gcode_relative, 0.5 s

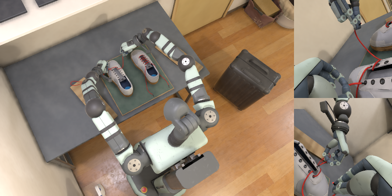R 656 -66 921, 3 30 -95, 23 92 30, 0, tips 10 35 106, 14 43 105, 5 37 56, -8 35 50. L 655 53 861, 5 -32 -95, -81 55 -23, 0, tips 15 -34 91, 16 -43 91, 5 -38 52, -8 -36 47. Base. Camera -30 280 2260, 27 -23 -94, -51 -86 6

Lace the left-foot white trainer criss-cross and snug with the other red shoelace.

T1 G91 G1 X-37.8 Y22.0 Z-1.4 A-3.0 B1.8 C-14.2 S0.0
T2 G91 G1 X5.9 Y0.3 Z-15.9 A5.8 B-4.3 C-2.9 S0.0
